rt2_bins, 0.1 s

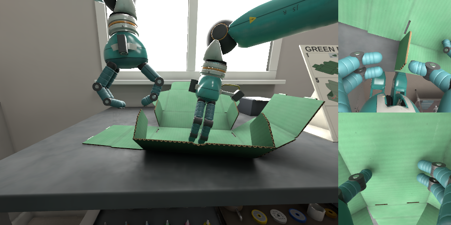R 530 -33 20, -2 21 -98, -100 5 3, 70, tips 0 -44 144, 12 43 145, -12 43 145. L 463 112 97, -15 -11 -98, 21 -97 8, 36, tips 0 28 129, 12 -25 131, -12 -25 131. Base. Camera 188 8 153, 97 9 -23, 9 -100 0

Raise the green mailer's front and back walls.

0 128 128 128 128 128 128 109 128 128 128 128 128 128 128 128 128 130 131 125 121 129 151 175 128 128 128 128 128 128 128 128 128 128 128 128
